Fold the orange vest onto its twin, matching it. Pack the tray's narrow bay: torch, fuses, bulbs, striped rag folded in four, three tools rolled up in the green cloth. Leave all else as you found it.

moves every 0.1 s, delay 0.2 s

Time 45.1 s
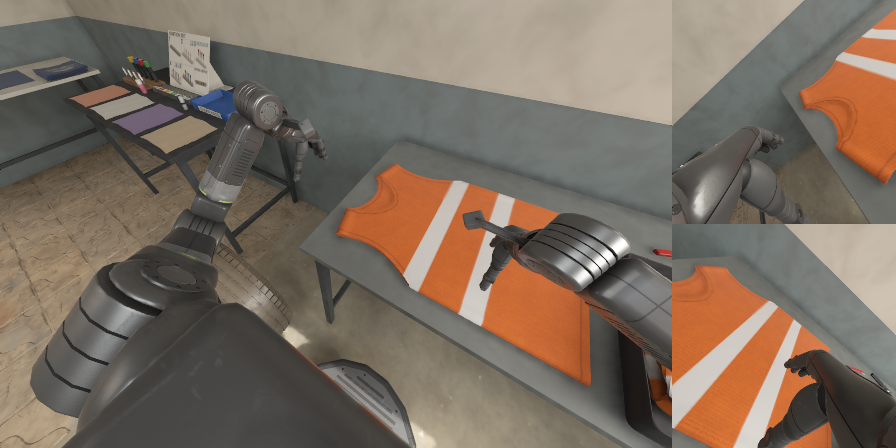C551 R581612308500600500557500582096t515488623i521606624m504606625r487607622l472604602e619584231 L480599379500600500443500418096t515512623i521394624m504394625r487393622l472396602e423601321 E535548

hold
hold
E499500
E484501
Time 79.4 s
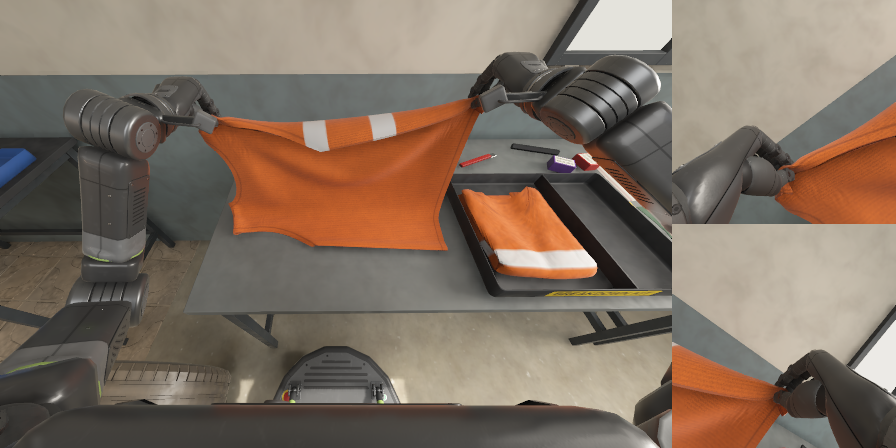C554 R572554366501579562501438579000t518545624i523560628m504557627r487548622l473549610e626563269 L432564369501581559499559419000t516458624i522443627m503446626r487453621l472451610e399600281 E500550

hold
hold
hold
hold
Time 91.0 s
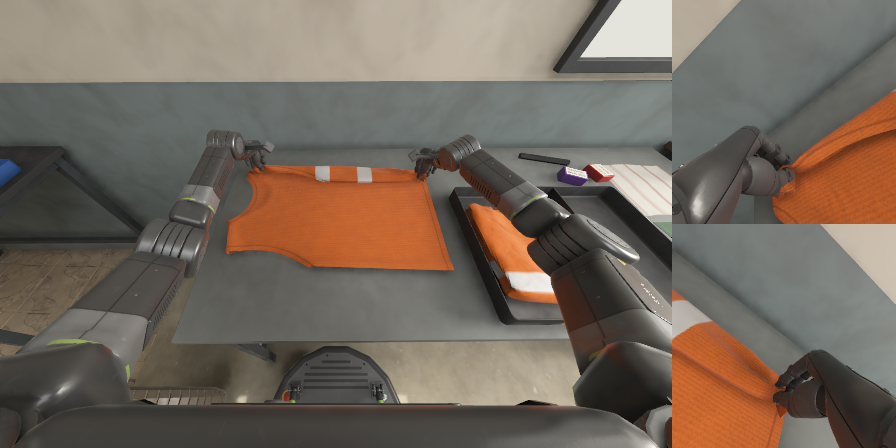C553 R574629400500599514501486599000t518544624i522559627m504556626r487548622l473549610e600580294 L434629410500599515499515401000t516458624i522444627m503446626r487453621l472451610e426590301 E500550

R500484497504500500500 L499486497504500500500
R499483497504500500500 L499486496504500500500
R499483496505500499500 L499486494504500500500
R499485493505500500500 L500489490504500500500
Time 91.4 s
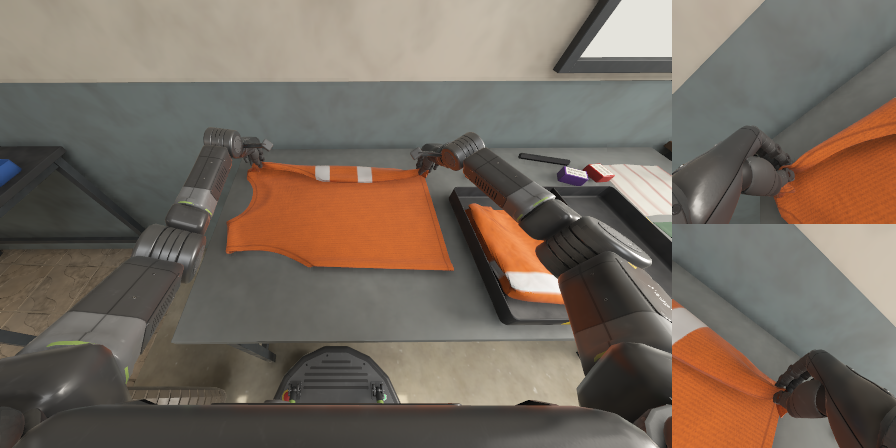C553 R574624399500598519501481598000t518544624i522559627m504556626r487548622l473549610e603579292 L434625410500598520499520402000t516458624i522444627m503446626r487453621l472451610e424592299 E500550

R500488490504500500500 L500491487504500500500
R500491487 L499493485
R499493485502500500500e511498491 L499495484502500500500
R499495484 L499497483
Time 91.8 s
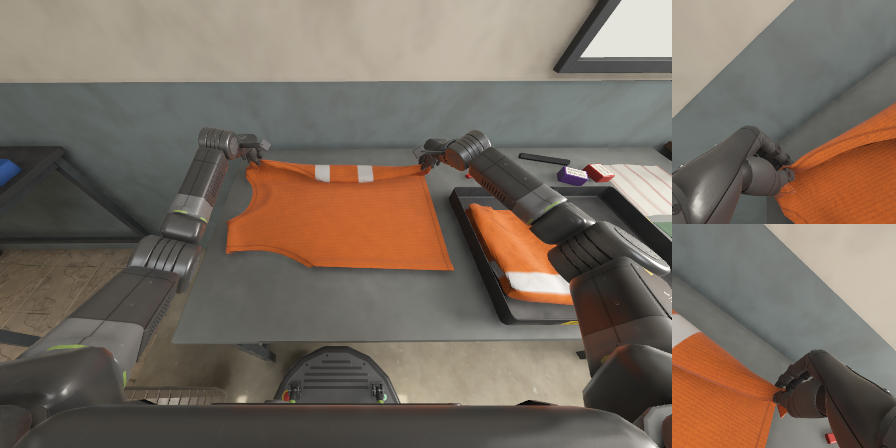C553 R574619397500597525501475597000t518544624i523560627m504556626r487548622l473549610e606579289 L434621407500597525499525403000t516458624i522444627m503446626r487453621l472451610e421596295 E500550

R500496484 L500498483
R500501488 L500500487
R500505492499500500500 L499504492499500500500
R499510498497500500500 L499509497497500500500
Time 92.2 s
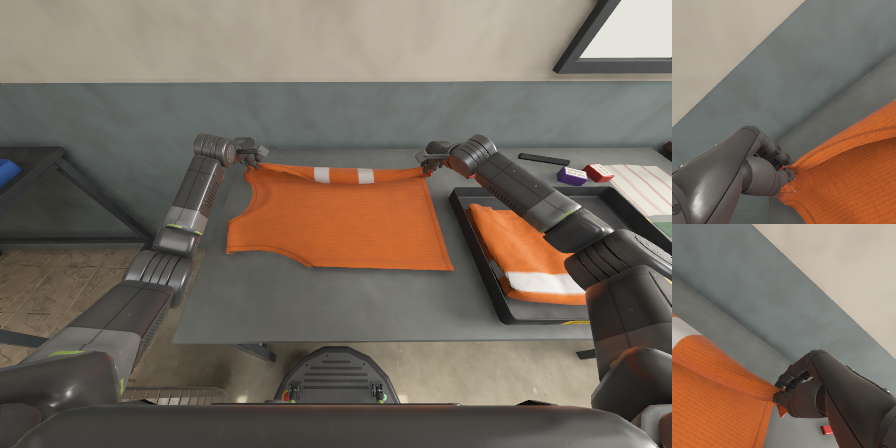C553 R574617392500596527501473596000t518544624i523560627m504556626r487548622l473549610e611579285 L434620401500596526499526404000t516458624i522444627m503446626r487453621l472451610e418601291 E500550

R500513501496500500500 L500511501496500500500
R499514504495500500500 L500511504495501500500
R500513505495500500500 L500510506495501500500
R500511508495500500500 L500509508495500500500
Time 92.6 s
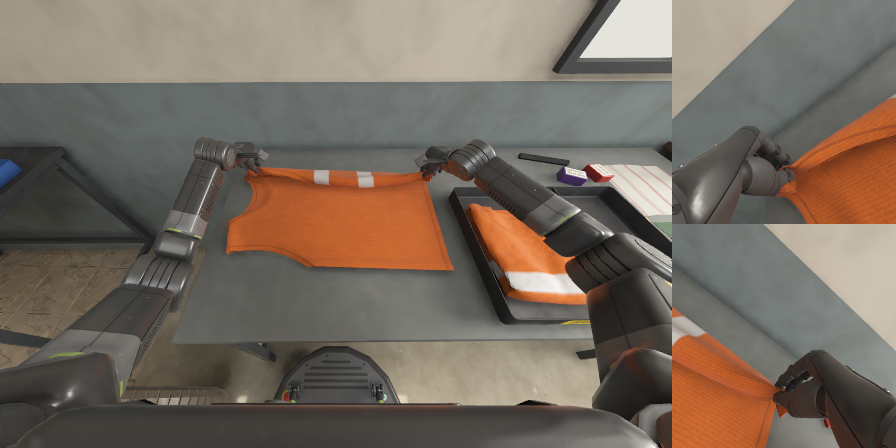C553 R574621391500597524501476597000t518544624i523560627m504556626r487548622l473549610e611580285 L434623399500597523500523403000t516458624i522444627m503446626r487453621l472451610e418601290 E500550

R500511510495500500500 L500509510495500500500
R499510511496500500500 L500507512495500500500
R499508512496500500500 L500505513496500500500
R499505511497500499500 L500503512497500500500
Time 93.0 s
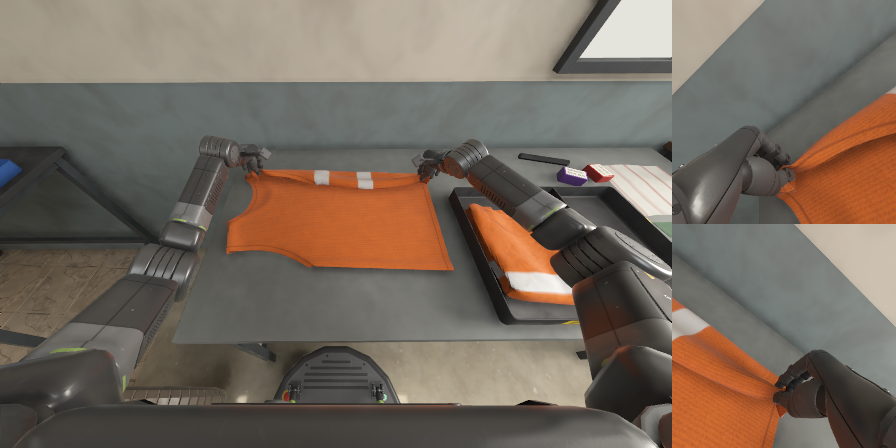C553 R574627394500599516501484599000t518544624i522559627m504556626r487548622l473549610e605581290 L434628403500599516499516401000t516458624i522444627m503446626r487453621l472451610e422596296 E500550

R500503509497500499500 L499503510497500500500
R500503506 L500501508
R500501505499500500500 L500500505499500500500
hold
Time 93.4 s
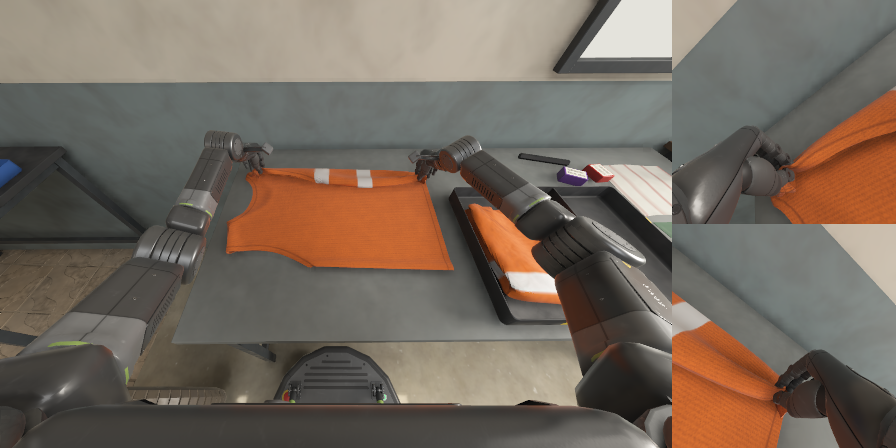C553 R574630398501599511501489599000t518544625i522559627m504556626r487548622l473549610e600580294 L434630408500599511499511401000t516458624i522444627m503446626r487453621l472451610e426590301 E500550

hold
L500499499
hold
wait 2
R500500498499500500500t504543472i496469485m500485493l500501500 L500499498499500500500i496532484m502514492
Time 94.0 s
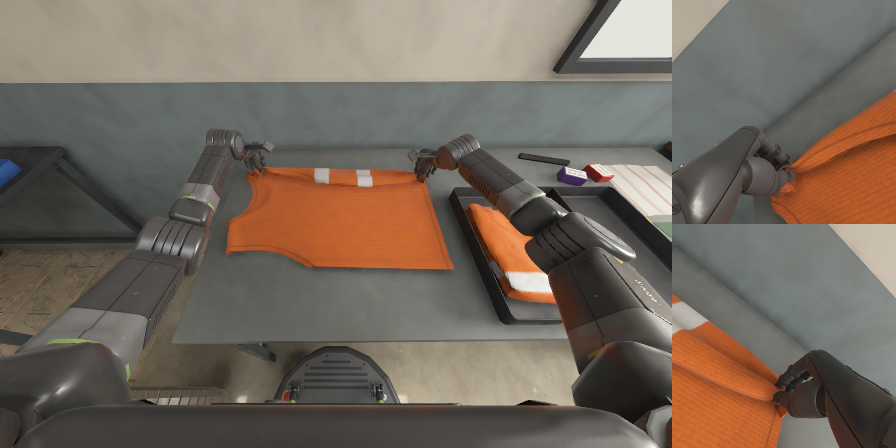C553 R574630399501599511501489599000t518544625i522559627m504556626r487548622l473549610e599580295 L434630409500599510499510401000t516458624i522444627m503446626r487453621l472451610e427589302 E500550

R500500496498500500500t502529484i497480491m500495496r499508501l498507501 L500499496t503470484i497520492m501504496r499491502l498493501
R499499495t498495498i498505498m501513499r499522502l497522502 L500499495498500500500t500503498i499495499m501486499r498476502l497480502
R499499495499500500500t498471500i499518499m501523500r499527501l499530500 L500499494t499528501i500477499m501473500r500468501l500468500
R500499495498500500500t498465500i500522498m502520500r500524499 L500499495498500500500t500534500i501476498m501477500r501479499
R500499495t499470500i500518499m501517500r502513498 L500499495i500479498m500485500r502490498
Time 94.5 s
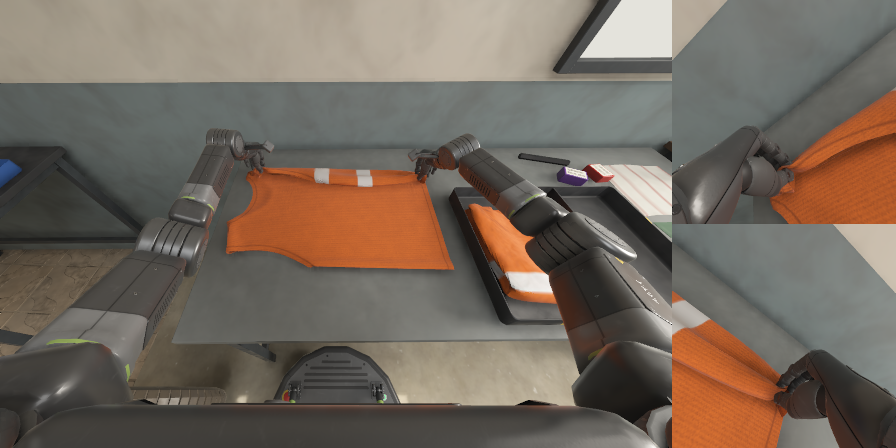C553 R574631398500600509501491600001t517544624i521562627m503559625r486557623l470558611e599580295 L434631408500600509499509400001t515458624i520442627m503442625r486442623l470442611e426589302 E500550

R500498496498500500500t500489499i500507499m501508499r502508499l502507499 L500499495499500500500t500510499i500492498r501494499l502494498
R499499495t500499500m500503500 L499499495499500500500t500501500i500499500m500498500l501497499
R499498495499500500500i500499500 L499499495498500500500
R500499495499500500500 L500499495
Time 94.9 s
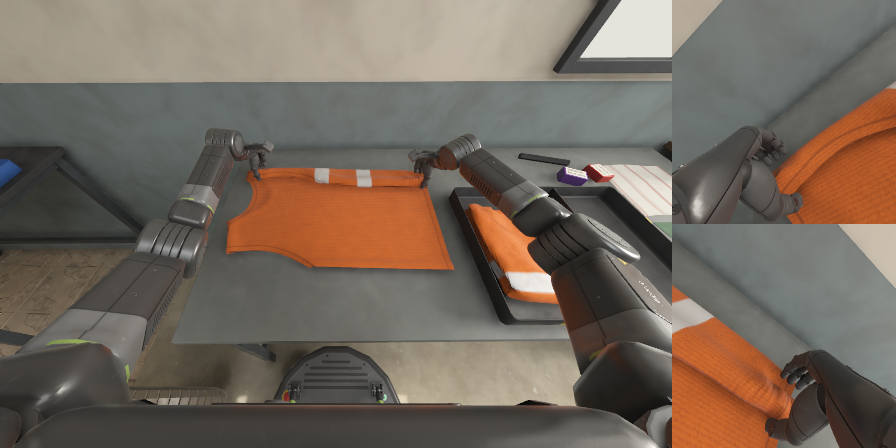C553 R574631397500600507501493600059t515509624i521583625m504583625r488581622l472582610e600580294 L434631406500600507499507400058t515490624i521417625m504418626r488420622l472417610e426590301 E500550

R500499495498500500500 L500499495499500500500
R500499495 L499500494498499500500
R499498495498500500500 L499499495
R500498495 L500499495498500500500
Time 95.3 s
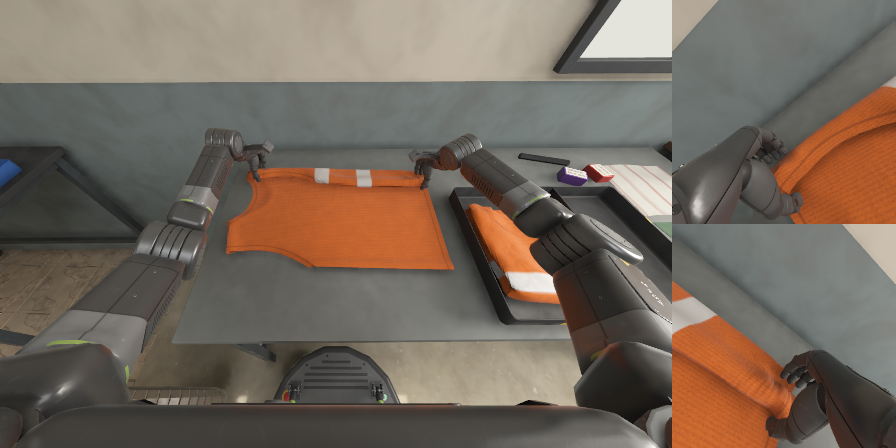C553 R574631395500600505501495600056t515511624i521582625m504583625r488583622l473585610e600580294 L434631405500600505499505400056t515489624i521418626m504417626r488417622l473415609e425590300 E500550

R500498495498500500500 L500499495
R500499495 L500499495499500500500
R499499496499500501500 L500499495499500500500
R499499495499500500500 L500499495498500500500
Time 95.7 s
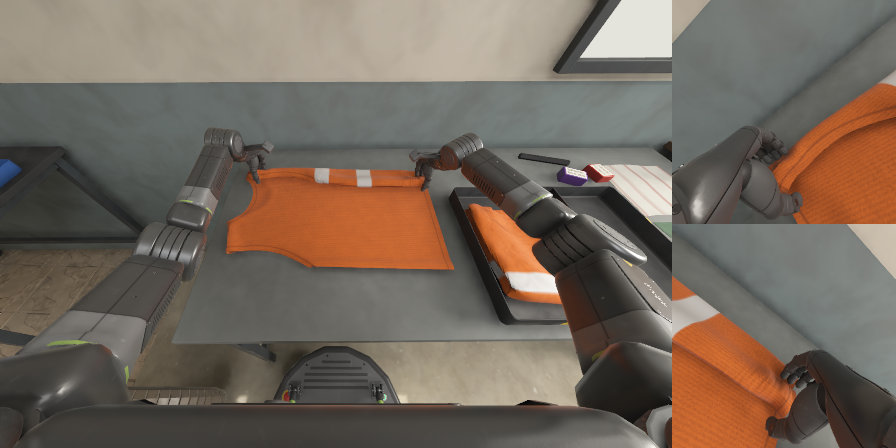C553 R574631393500600503501497600056t515511624i521582625m504582625r488583622l473585610e601579293 L434631403500600502499502400056t515489624i521418626m504417626r488417622l473415609e425591300 E500550

R500499495498500500500 L500499495
R500499495 L500499495499500500500
hold
hold
